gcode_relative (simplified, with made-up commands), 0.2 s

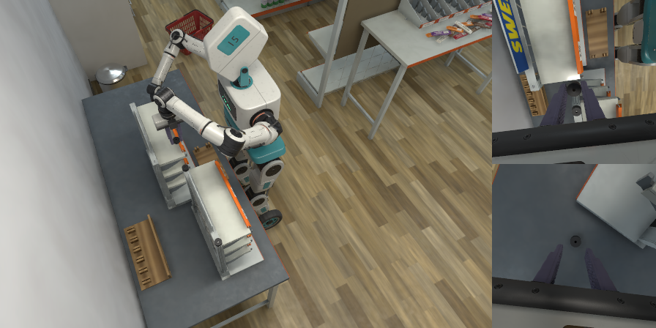R 412 -372 87, -2 2 -100, 90 43 -1, 46. L 430 109 500, 1 0 -100, -100 -1 -1, 29. Base. Camera 530 1062 1709, -22 -49 -84, -91 42 -1

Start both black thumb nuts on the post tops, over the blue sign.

T1 G91 G1 X0.4 Y4.8 Z-19.3 A-0.8 B-0.9 C9.4 S46.2
T2 G91 G1 X0.0 Y0.0 Z0.0 A0.0 B0.0 C0.0 S0.4
